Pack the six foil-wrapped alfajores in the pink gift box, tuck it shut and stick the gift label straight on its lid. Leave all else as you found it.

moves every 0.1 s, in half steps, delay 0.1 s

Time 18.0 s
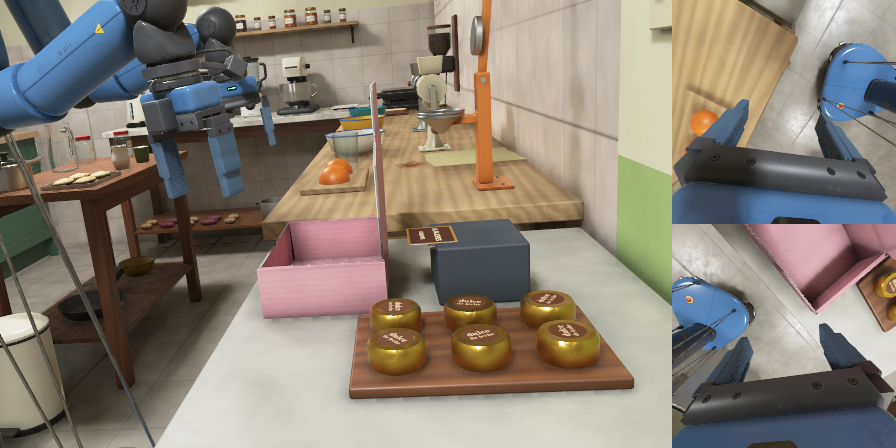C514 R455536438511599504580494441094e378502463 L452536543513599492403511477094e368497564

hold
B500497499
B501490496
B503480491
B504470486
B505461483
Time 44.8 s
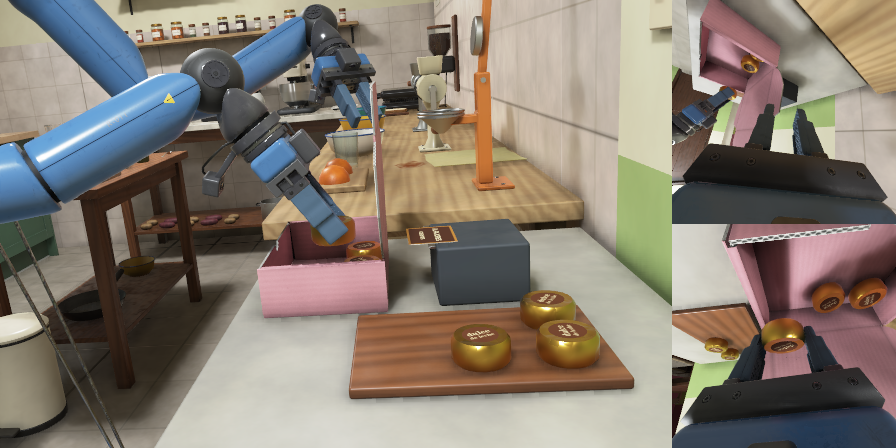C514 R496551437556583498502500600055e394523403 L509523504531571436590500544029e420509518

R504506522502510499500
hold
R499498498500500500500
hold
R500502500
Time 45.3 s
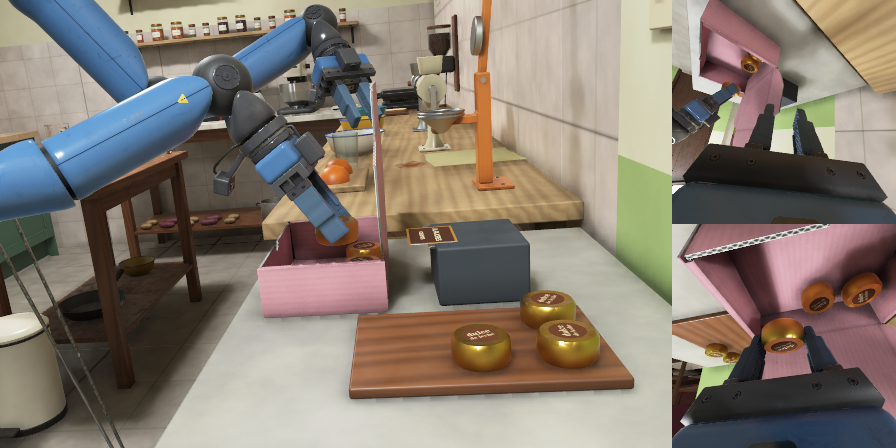C514 R496552440556583496507500600055e396523404 L509523504531571436590500543029e420509518

R508518501
R516536501
R520548500
R522552499
R515546496
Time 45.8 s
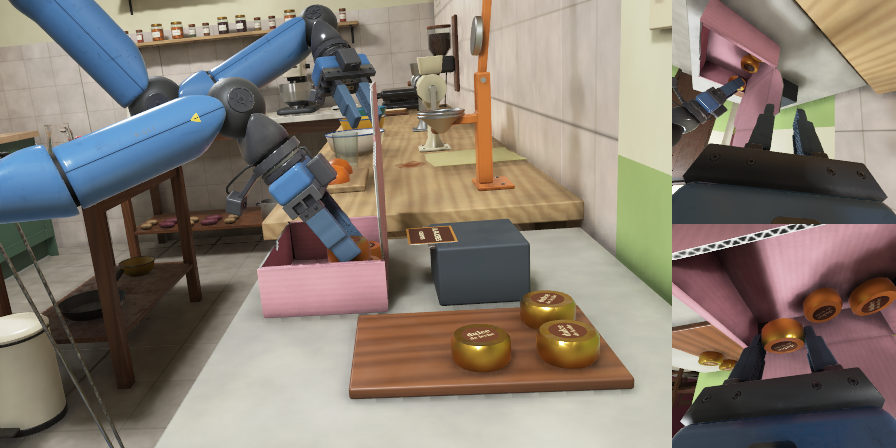C514 R501562440556583496507500600055e398522405 L509523504531571436590500544029e420509518

R507538492500502500510
R502534496500502500504
R502530499500500500500
R500518500
R500506500500500500496
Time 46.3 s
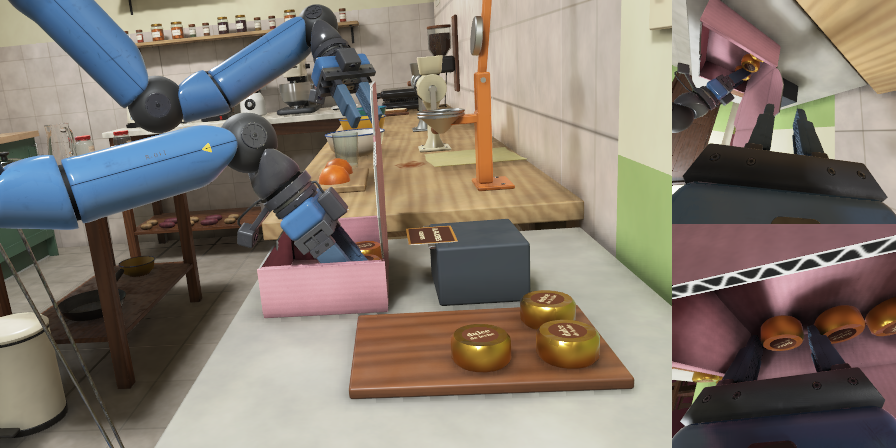C514 R502571439556583495508500600064e398522405 L509523504531571436590500544029e420509518

hold
hold
hold
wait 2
R497480500
R494458502
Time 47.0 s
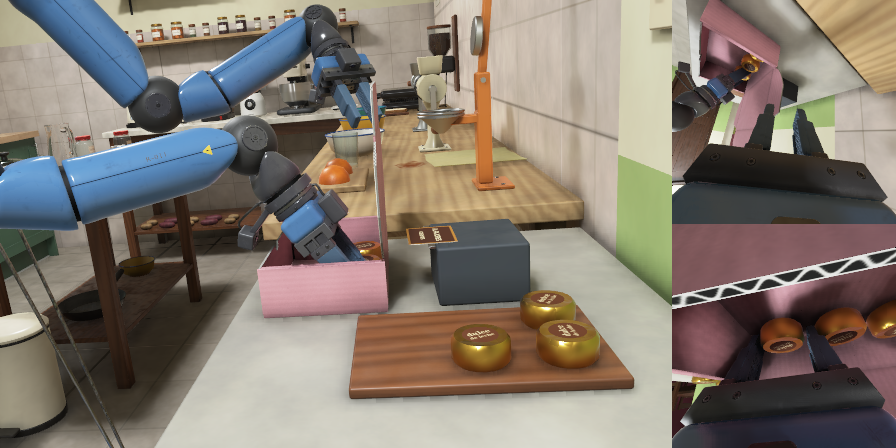C514 R502570439556583495508500600061e398522405 L509523504531571436590500543029e420509518

R485440504
R476430501500500500506
R472438483
R476456461
R483472430
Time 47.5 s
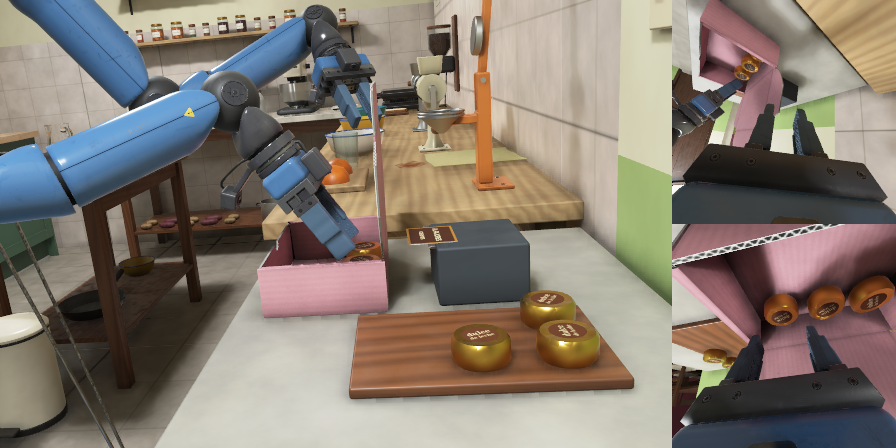C514 R497554437556583496508500600061e394523402 L509523504531571436590500543029e420509518

R491484404
R502492396500498500500
R512496396
R526504398498500501500
R543508403
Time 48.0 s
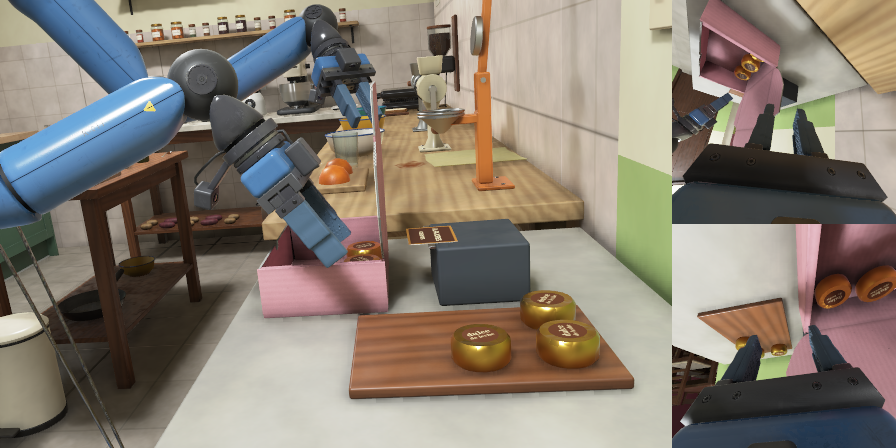C514 R497551411556583497506500600067e390524397 L509523504531571436590500543029e420509518

R558512414
R571516425
R581518435
R579518446500502500500
R565514459
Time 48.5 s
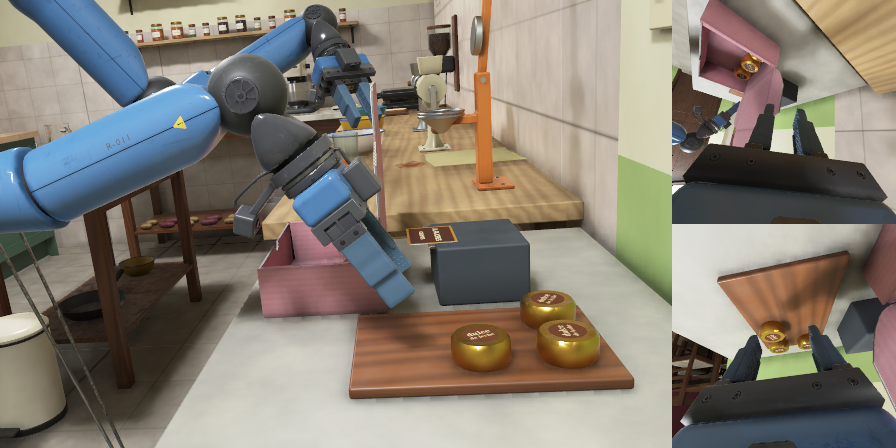C514 R515555389555583496507500600067e406520393 L509523504531571436590500544029e420509518

R544508472
R522502486
hold
hold
hold
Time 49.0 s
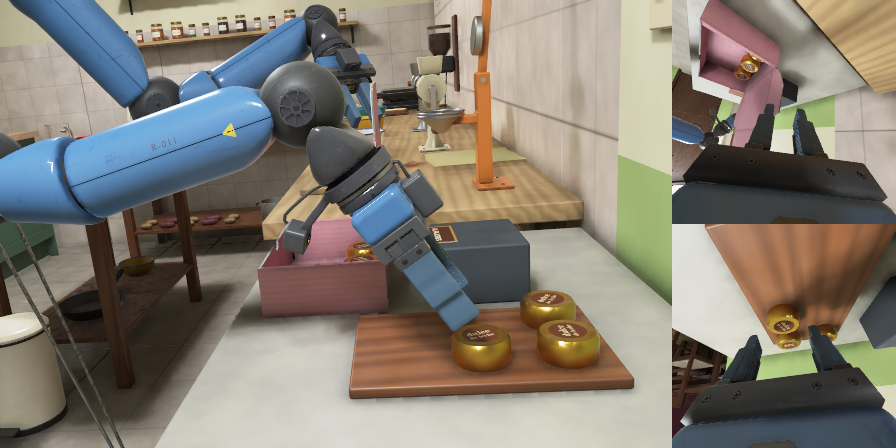C514 R524557384555583496507500600067e412518392 L509523504531571436590500543029e420509518

hold
hold
R506514501
R513528500
R517536500
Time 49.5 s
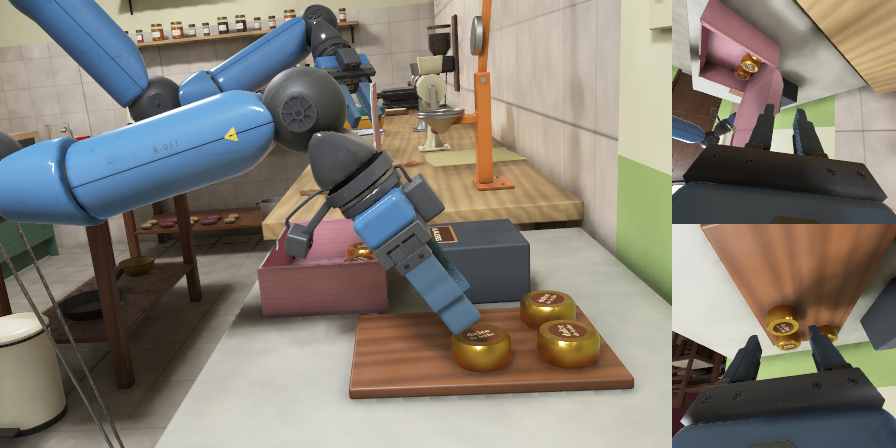C514 R525560384555583496507500600067e413518392 L509523504531571436590500544029e420509518

R520540500500500497496
R518536501
R514526499500500500500
R507514500
hold
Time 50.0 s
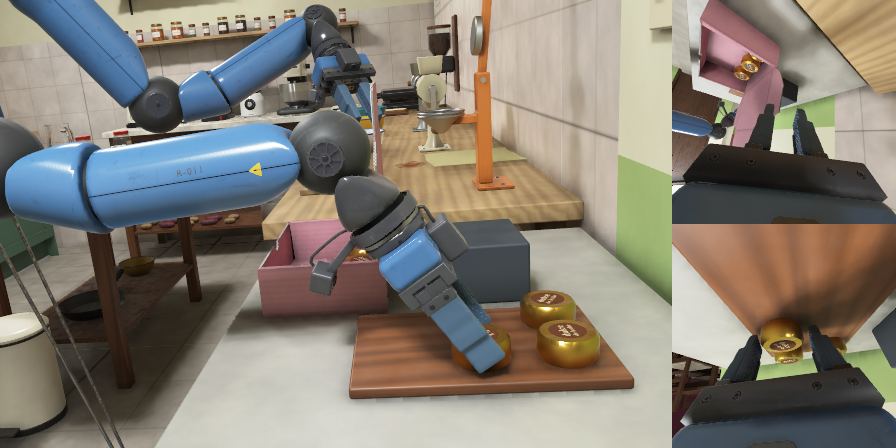C514 R529569384556583496507500600063e417516392 L510524504531571436590500544029e420509518

R500498500500500500496
hold
R500500500500500500496
hold
R500500500500500500496
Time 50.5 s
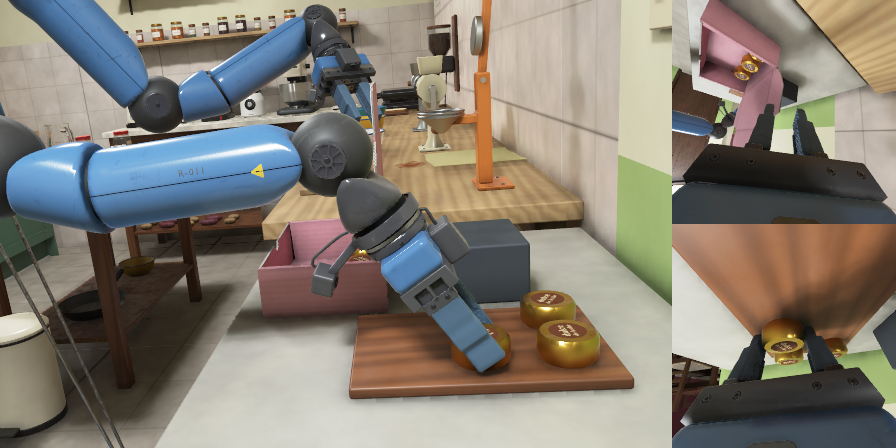C514 R529568384556583496507500600055e417516392 L509523504531571436590500543029e420509518

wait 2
R493482500
R482462503
R466450515
R449450528
R433458545
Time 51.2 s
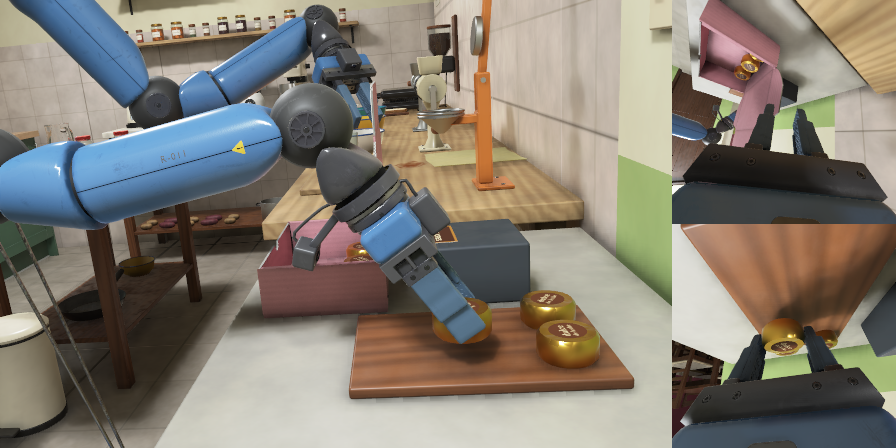C514 R522559387556583496507500600055e410519393 L510524504531571436590500543029e420509518

R423470557
R421478564
R422478566
R426480572
R432484580
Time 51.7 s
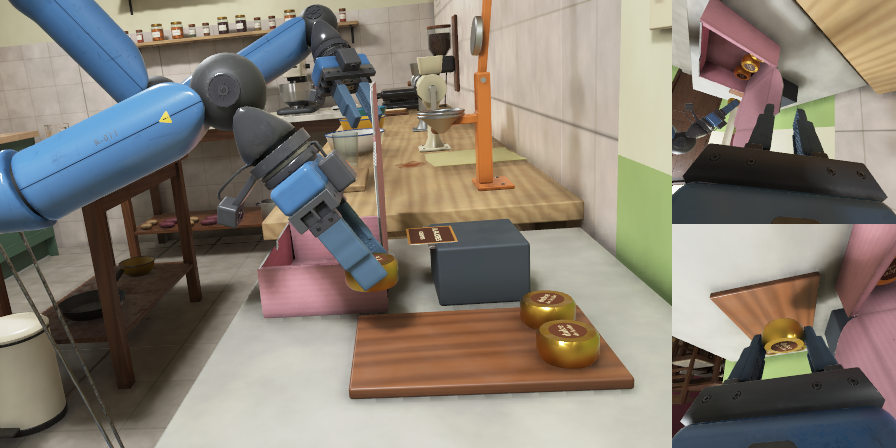C514 R501552405556583495508500600055e392524396 L509523504531571436590500543029e420509518

R442486586
R451488591
R460490597
R468492601
R475498603
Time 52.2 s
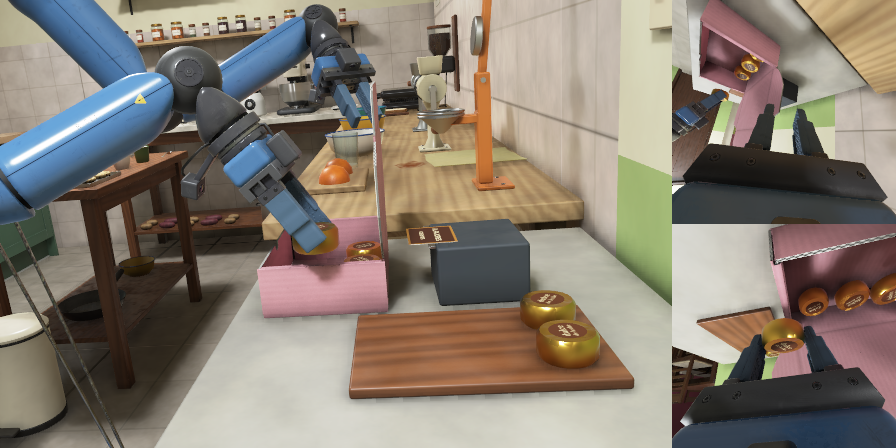C514 R489549430556583495508500600055e387524399 L509523504531571436590500543029e420509518

R480502604
R489504606
R495508604
R501510602
R502508596
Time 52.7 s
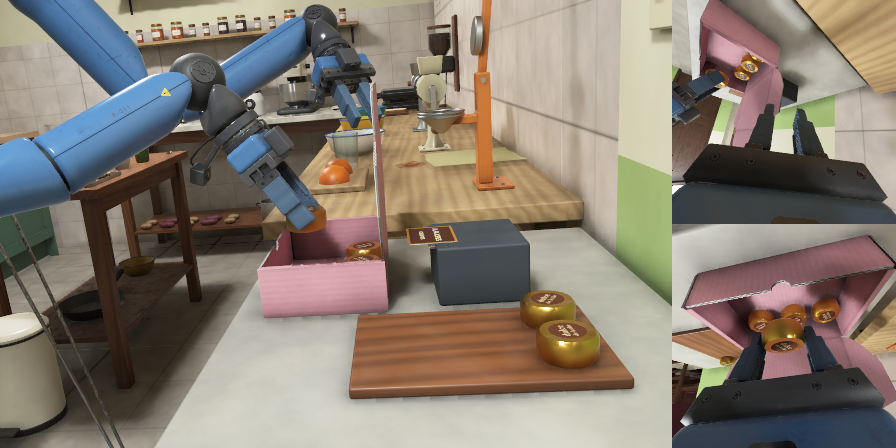C514 R486551459556583495508501600055e395522410 L509523504531571436590500544029e420509518

R502506576
R501504552
R499502526
hold
hold
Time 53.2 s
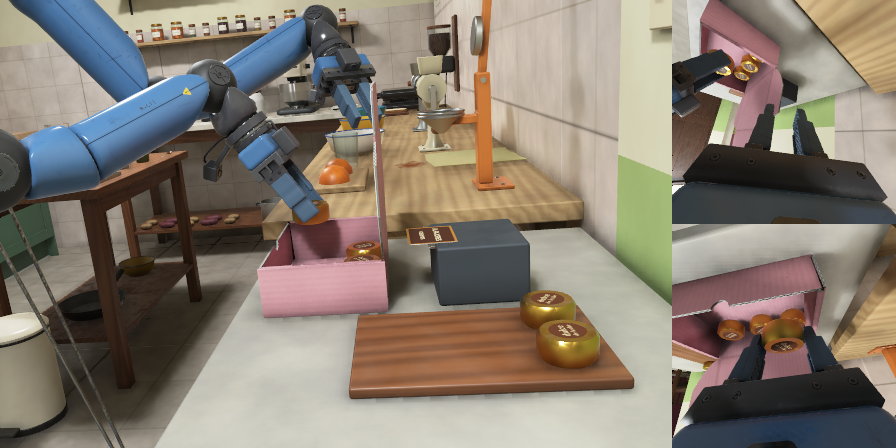C514 R486552471556583496507500600055e399520417 L509524504531571436590500544029e420509518

hold
R504516499
R509534498
R510550497
R510556497
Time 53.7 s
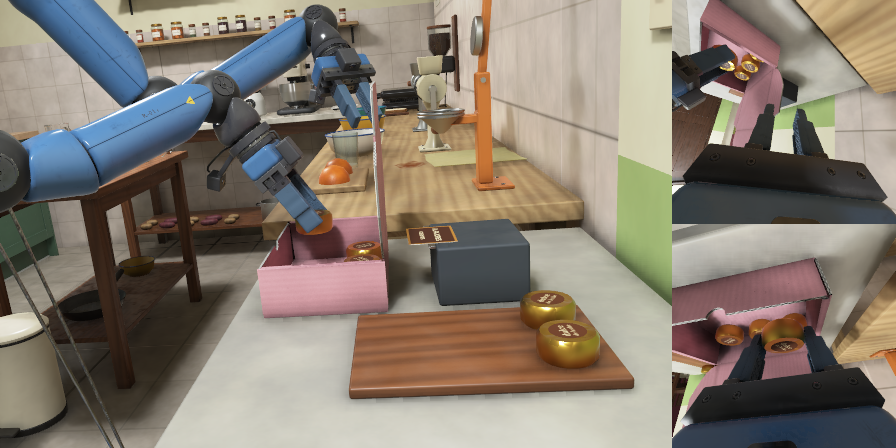C514 R488559471556583496508500600055e400520416 L509523504531571436590500544029e420509518

R510550497
R506540498502500499510
R504532499500500500504
R502528499
R500514500
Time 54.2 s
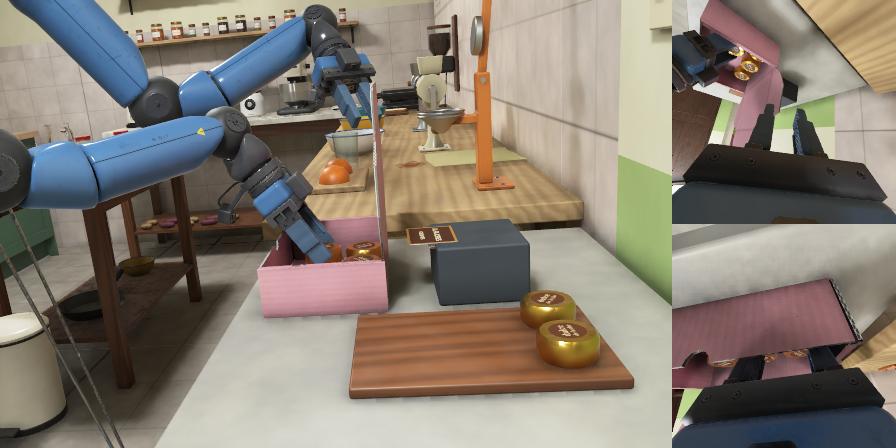C514 R490570470556583495508500600063e400519416 L509523504531571436590500544029e420509518

hold
R500500500500498500496
hold
hold
hold
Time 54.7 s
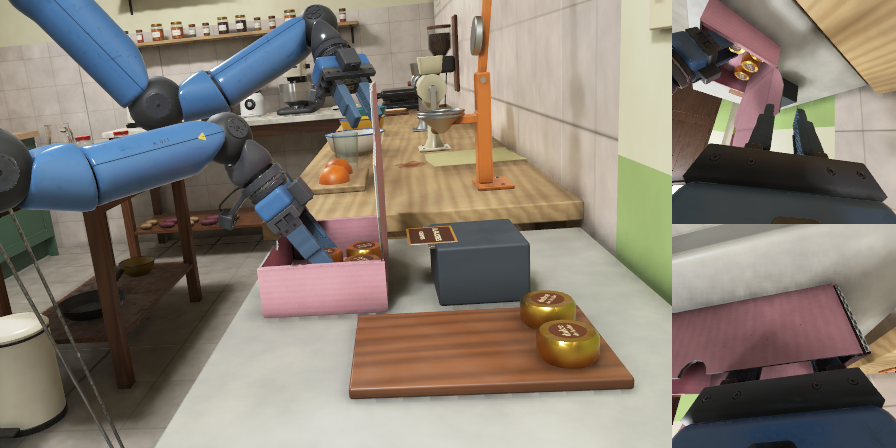C514 R490571470556583496507500600059e400520416 L509523504531571436590500543029e420509518

hold
hold
hold
R497480500
R494458499
R489440496500500500497
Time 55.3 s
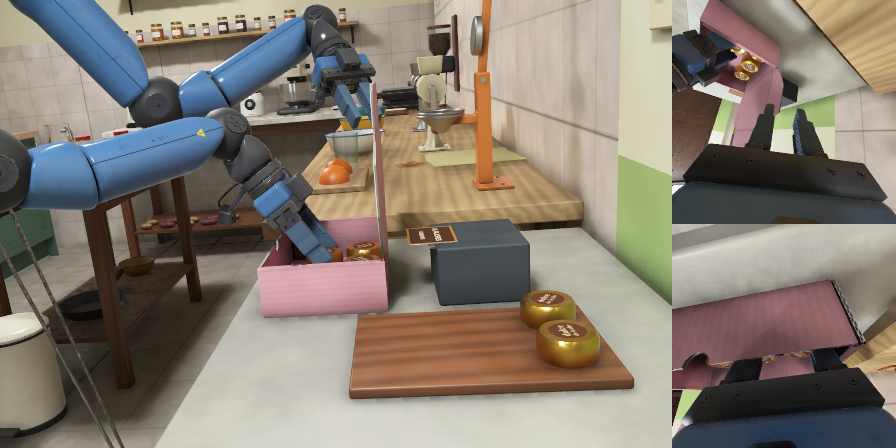C514 R489566470556583496507500600061e400520416 L510524504531571436590500543029e420509518

R483430488500500500506
R487438470500498500500
R493456450499494498500
R502474426500490497500
R510486406500488497500
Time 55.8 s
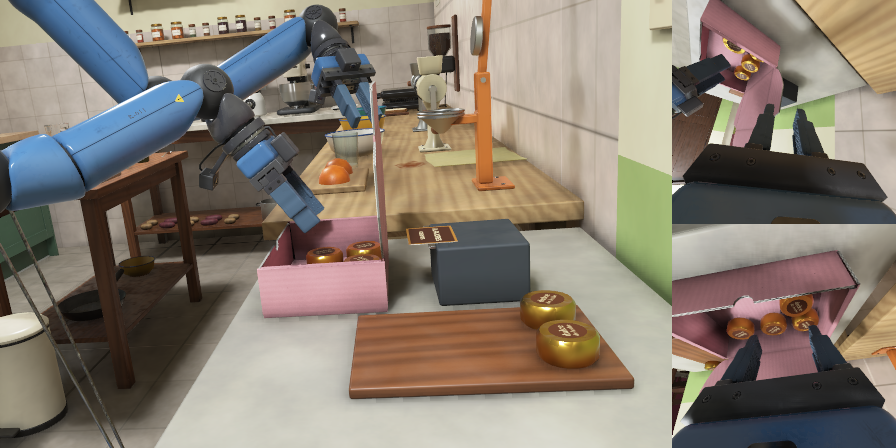C514 R487552459557582499502500600067e395522409 L509523504531571436590500543029e420509518

R511492397500486497500
R514494398500484497500
R515496399502484496500
R516496401505486496500
R519500401506486498500
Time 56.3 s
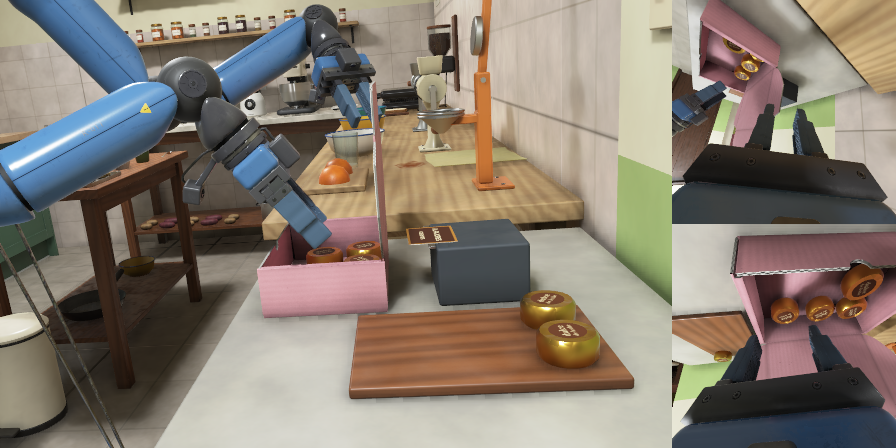C514 R491551431558581510488497599067e385524397 L509523504531571436590500543029e420509518

R522502402507486500500
R528504404509486498500
R538506407507486500500
R556508418506488501500
R572510436503492500500
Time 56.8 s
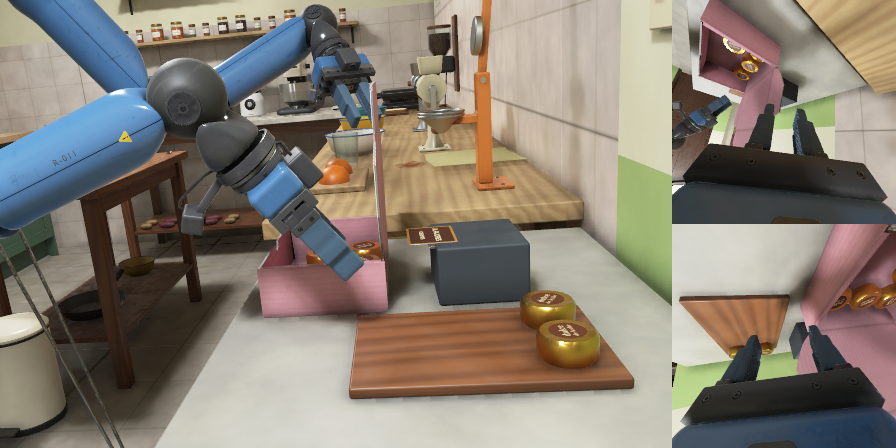C514 R500552406556579523474490596067e390524394 L509523504531571436590500544029e420509518

R589510459497496500500
R599510479493498498500
R602510494493500498500
R602510504490500497500
R602510506490502497500
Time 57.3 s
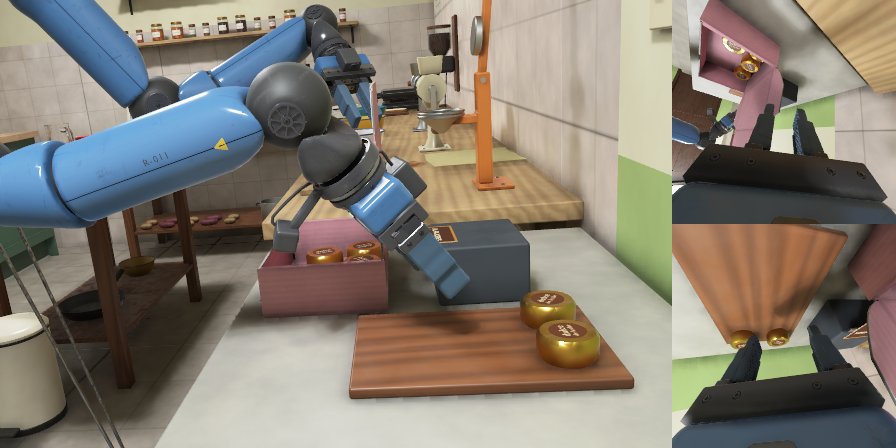C514 R527555400557579521472495596067e414517392 L510523504531571436590500544029e420509518

R596508508492502499500
R576506508493502498500
R552504506494502499500
R525502507497500500500
R506498505499500498500
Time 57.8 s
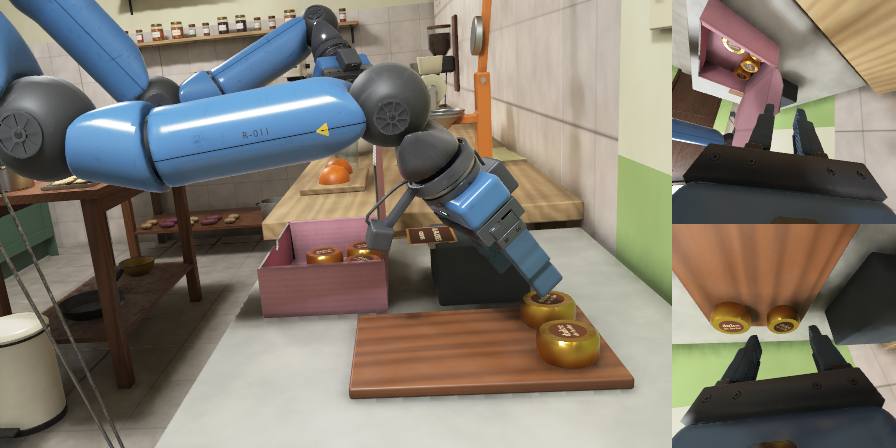C514 R545557401558580517473500596067e431508393 L510524504531571436590500544029e420509518

hold
hold
R506512501
R512528503
R518536507
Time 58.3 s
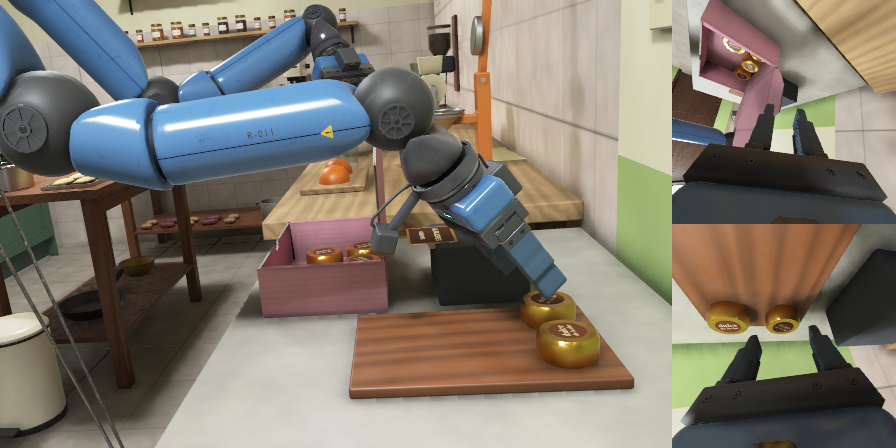C514 R547560401558580516473500596067e433507393 L509523504531571436590500544029e420509518

R520538507500500500496
R518534507
R514526505
R507514502
R503502500500500500496
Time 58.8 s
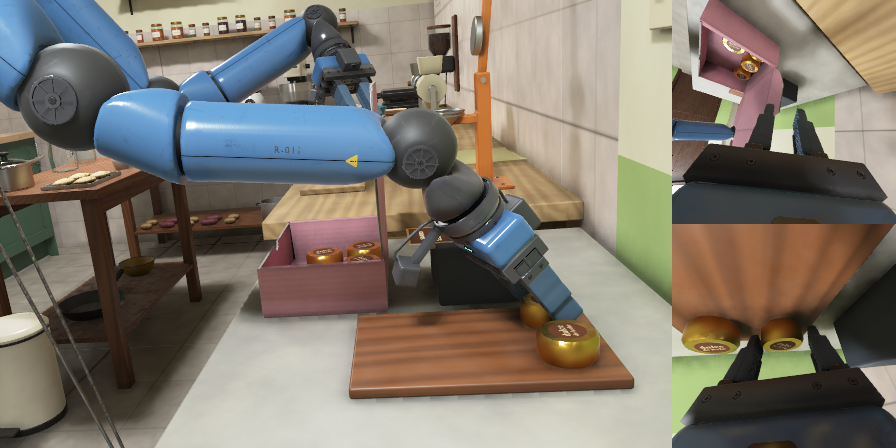C514 R551568403558580516473500596063e439502394 L510524504531571436590500544029e420509518

hold
R500498500500500500496
hold
R498500501500500500496
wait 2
R493482498
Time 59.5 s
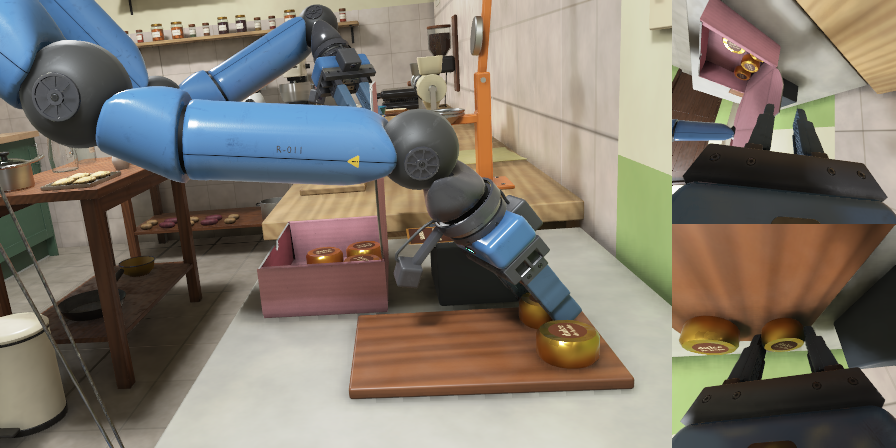C514 R551568403558580516473500596055e439502394 L509523504531571436590500543029e420509518

R484464495
R465452493
R442450493500498500500
R420458492
R404472492500496500500
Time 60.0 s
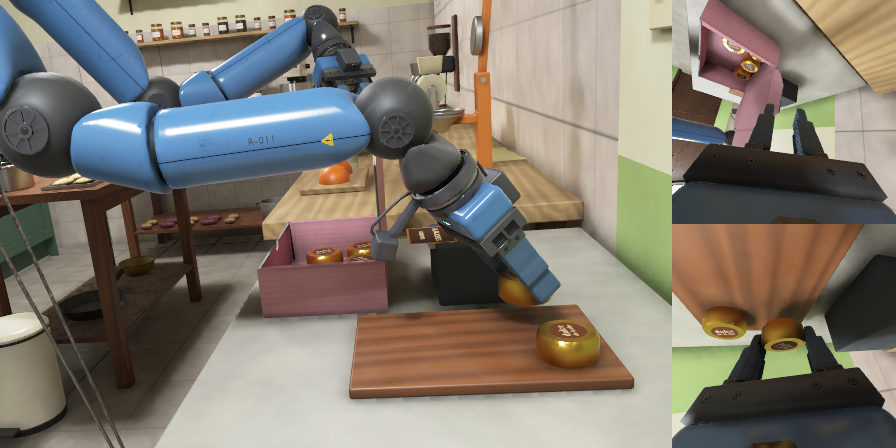C514 R541558402558580517472500596055e424512393 L510524504531571436590500543029e420509518

R400480492
R398480494500496500500
R399482498
R402482508
R407484529500504500500
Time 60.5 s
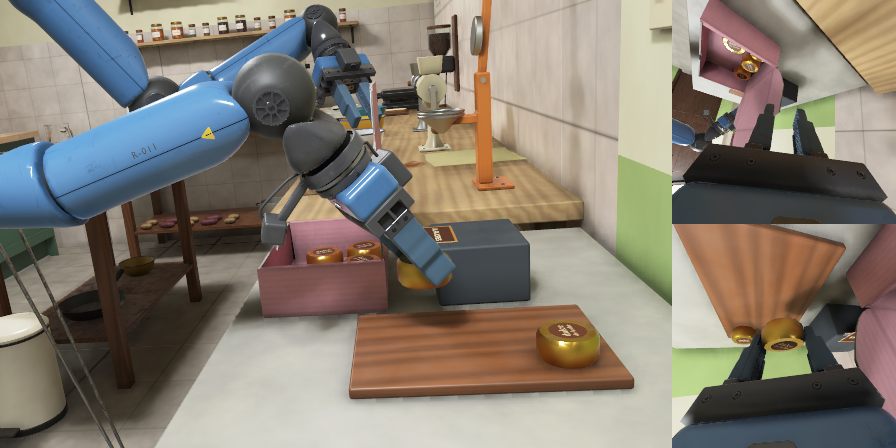C514 R514552400558580518470500595055e399522394 L509523504531571436590500543029e420509518

R419486552500508500500
R436492575501510502500
R453496587501514502500
R463498595500516500500
R469500595500518500500
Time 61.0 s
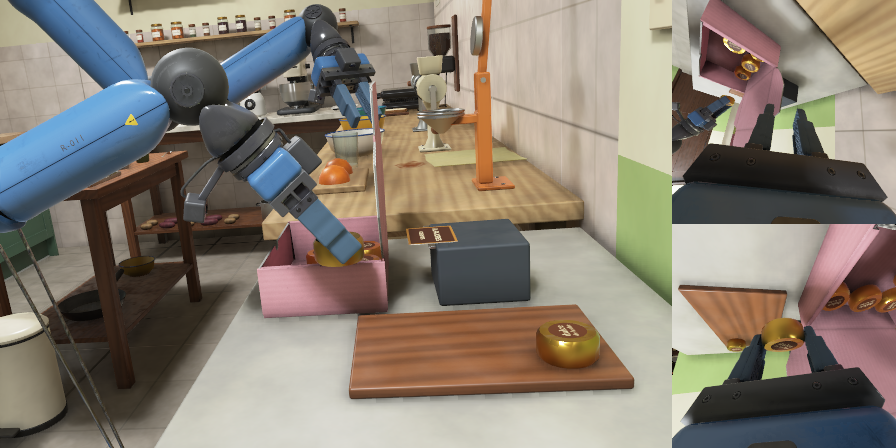C514 R495549418559580512480500598055e385524396 L509523504531571436590500543029e420509518

R469504595500520500500
R470506594502520499500
R472508593502522499500
R476508588503522500500
R480506570501518502500
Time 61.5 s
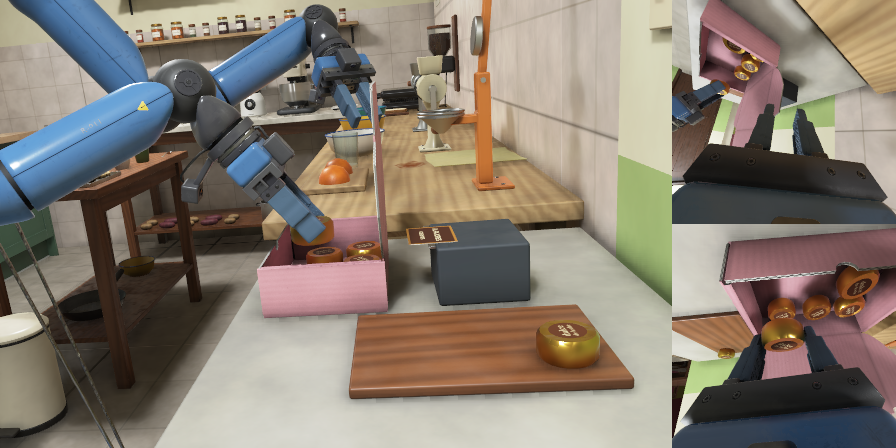C514 R487551444561579500500501600055e388524401 L509523504531571436590500543029e420509518

R486504548501512502500
R492502523
hold
R499498498500500500500
hold
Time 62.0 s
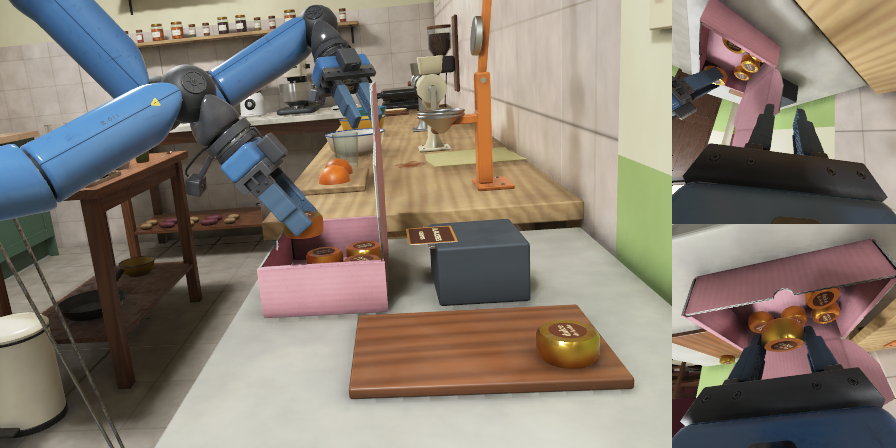C514 R485552453560580496507500600055e390523405 L509523504531571436590500543029e420509518

R500502500
R506518501
R509534498
R512548496
R512558496
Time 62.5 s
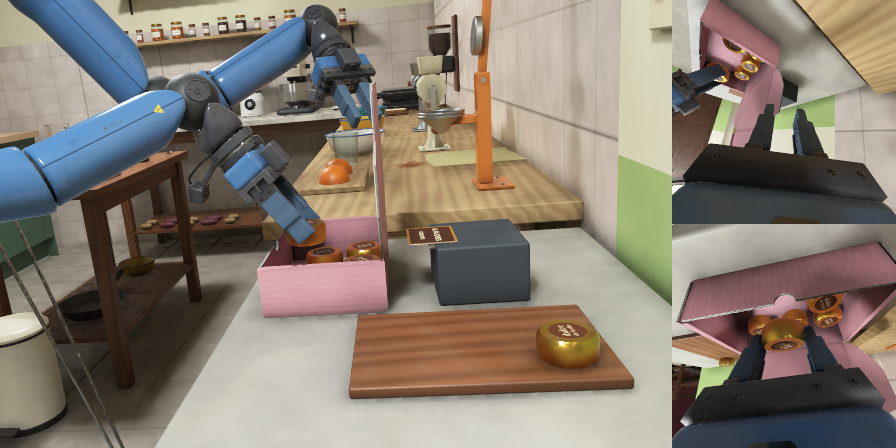C514 R486557453560580495507500600055e390523404 L509523504531571436590500544029e420509518

R509554498
R506542501
R503530508
R504522515500500500510
R503512520500500500504
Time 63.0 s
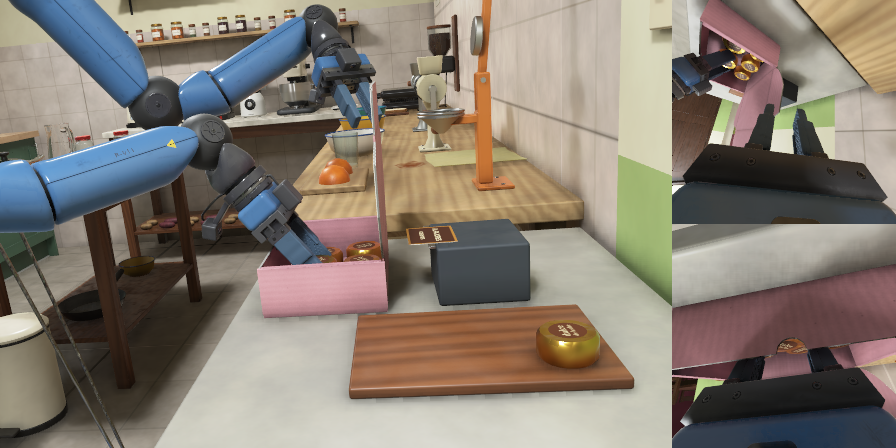C514 R488569453560580495507500600055e392523405 L509523504531571436590500544029e420509518

R502504523
R499500516
hold
hold
hold
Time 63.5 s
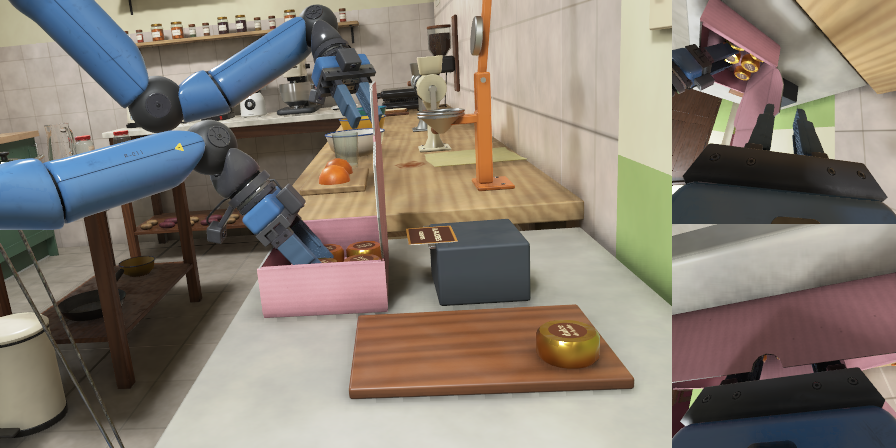C514 R488570457560580495507500600059e393523407 L509523504531571436590500543029e420509518

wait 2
R498480501
R494458499
R488440494
R485432486500500500508
R489438468
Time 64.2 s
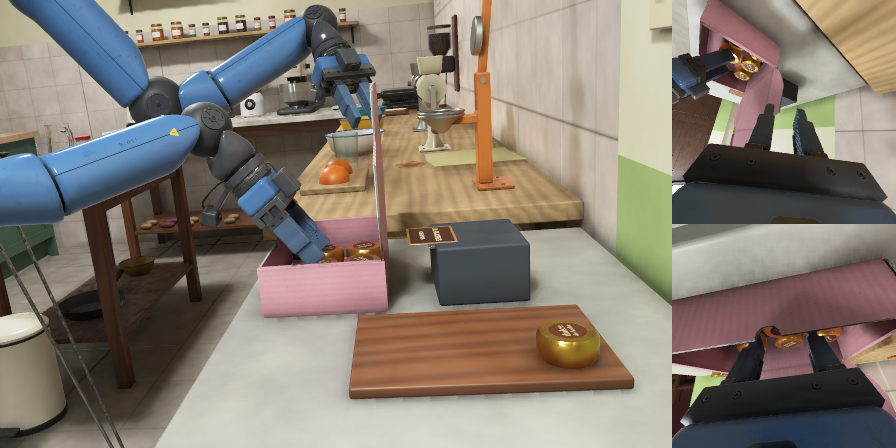C514 R487560456560580496507500600059e392523406 L510524504531571436590500543029e420509518

R498454447
R509472421498500501500
R517484405498500504500
R522488399
R524492398498498501500
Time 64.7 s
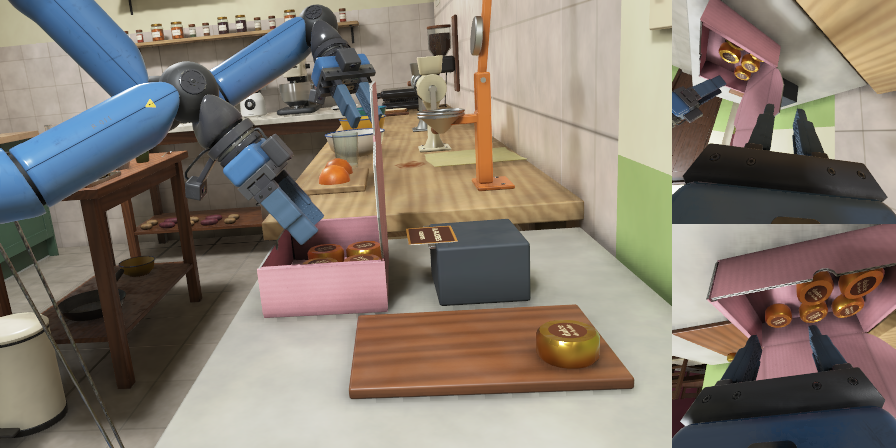C514 R488551437559581496507501600067e387524399 L509523504531571436590500543029e420509518

R529498399498498501500
R533504401500500503500
R538510404500500503500
R546516408500500503500
R556518414
